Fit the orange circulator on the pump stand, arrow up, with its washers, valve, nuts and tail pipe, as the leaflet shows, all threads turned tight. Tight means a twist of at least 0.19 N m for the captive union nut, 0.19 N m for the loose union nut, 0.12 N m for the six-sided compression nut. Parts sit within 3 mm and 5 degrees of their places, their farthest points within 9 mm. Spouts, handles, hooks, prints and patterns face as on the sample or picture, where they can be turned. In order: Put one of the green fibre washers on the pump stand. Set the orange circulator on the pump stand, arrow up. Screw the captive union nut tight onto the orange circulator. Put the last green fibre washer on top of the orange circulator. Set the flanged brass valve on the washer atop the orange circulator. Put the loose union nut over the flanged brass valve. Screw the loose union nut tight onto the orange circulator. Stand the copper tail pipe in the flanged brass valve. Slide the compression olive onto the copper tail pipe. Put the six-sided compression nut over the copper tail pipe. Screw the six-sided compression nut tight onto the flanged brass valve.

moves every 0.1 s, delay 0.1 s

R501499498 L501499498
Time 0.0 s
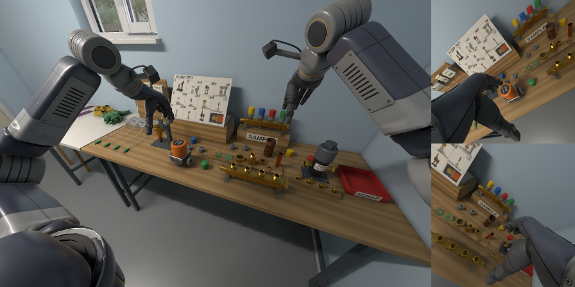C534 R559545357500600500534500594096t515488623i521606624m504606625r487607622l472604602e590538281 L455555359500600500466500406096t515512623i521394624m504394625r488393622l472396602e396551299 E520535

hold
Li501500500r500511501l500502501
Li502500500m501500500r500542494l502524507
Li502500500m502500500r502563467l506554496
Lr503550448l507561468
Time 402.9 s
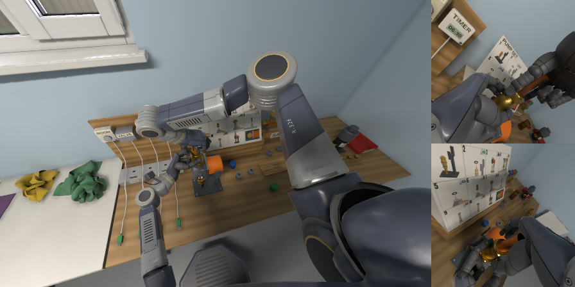C548 R482613339500600500581501558056t515511625i524582625m507582625r490541566l479540559e532534322 L482623339594500533533500406028t516473624i525430625m506430625r490457556l478458551e473630226 E486549

R500500499500445500500e547504508
R500500499500445500500
R499499498500445500500
R499498498500445501500
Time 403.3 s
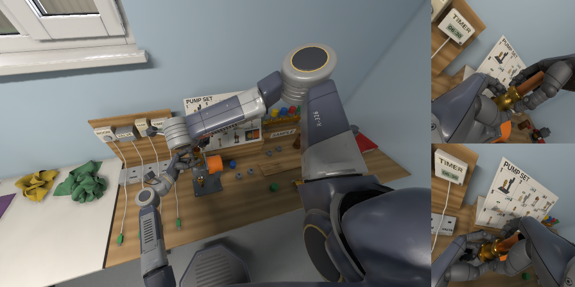C548 R482613339500600499511501599056t515511625i524582625m507582625r490540566l478539559e550533324 L482623339594500533533501406028t515473624i524430625m505430625r490457556l478458551e473630226 E486549

R499499498500447501500
R500500499500455501500e545516493
R499500499500462501500
R499500499500465500500
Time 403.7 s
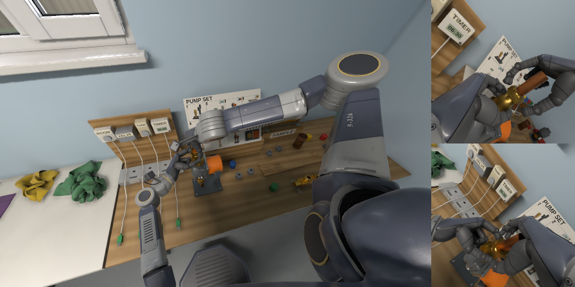C548 R481613339500600500438501578056t515511625i524582625m507582625r490540566l478540559e573536322 L482623339594501533533501406028t515473624i523430625m505430625r490457556l478458551e473630226 E486549

R499499500500467500500
R499499500500468501500
R500500499500467500500e509528502
R500500498501465500500
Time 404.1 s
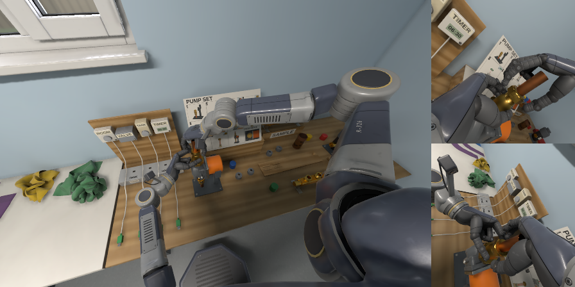C548 R481613339500600499407500538056t515511625i524582625m507582625r490540566l478540559e581543320 L482623339594500533533501406028t515473624i524430625m505430625r490457556l478458551e473630226 E486549

R499499498501462500500e494535507
R499500498500460500500
R499500498500455500500e473527512
R500500498501448500500
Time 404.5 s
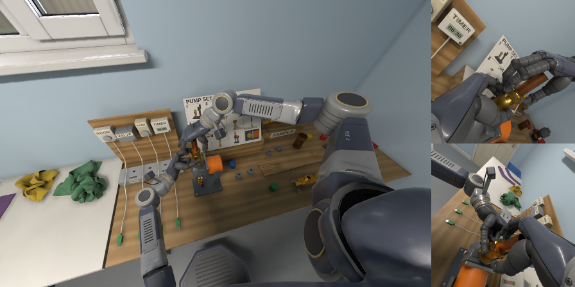C548 R481613339500600500402500482056t515511625i524582625m507582625r490540566l478540559e579558323 L482623339594501533533501406028t515473624i524430625m505430625r490457556l478458551e473630226 E486549

R499499498501445500500e451510514
R499500498500445499500
R500500498501453499500e452496507
R500500498501465500500
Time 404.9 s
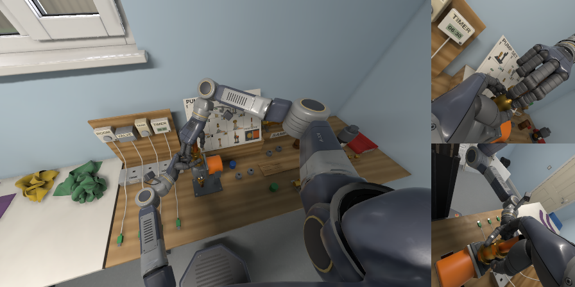C548 R481613339500600499445499417056t515511625i524582625m507582625r490540566l478540559e560563328 L482623339594501533533501406028t515474624i523430625m505430625r490457556l478458551e473630226 E486549

R501499499501480500500
R501499499500493499500 Lt504470489m500516494
hold
hold
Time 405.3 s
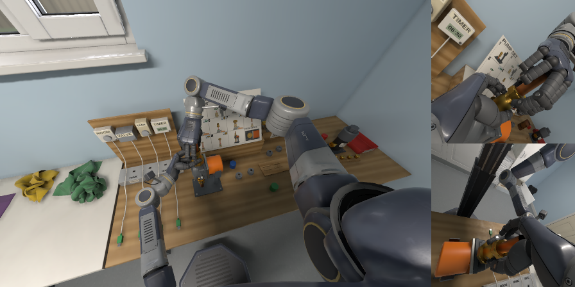C548 R482612339500600499476499403056t515511625i524582625m507582625r490540566l478540559e551562329 L482623339594500533533501406028t515474624i524430625m505430625r490457556l478458551e473630226 E486549

R499500499501500500500t500501500i500498500m499498500
R499500499502500500500t500505500i500495500m499495500
Ri500495500m500495500
Rt500505500i500495500m500495500
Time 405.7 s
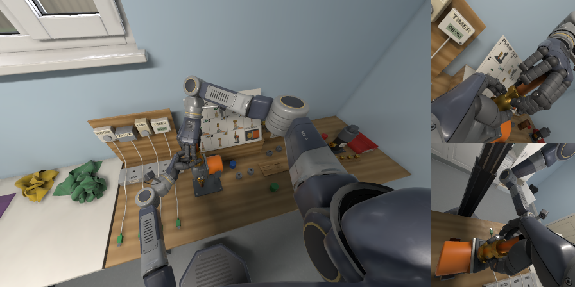C548 R482613339500600501476501403050t515514625i524579625m506579625r490540566l478540559e550562329 L482623339594500533533501406028t515474624i524430625m506430625r490457556l478458551e473630226 E486549

Rt500504500i500495500m500495500
Rt500504500i500495500m500495500
R500499498500502500500t500504500i500495500m500495500
R500499498500505500500t500505500i500495500m500495500
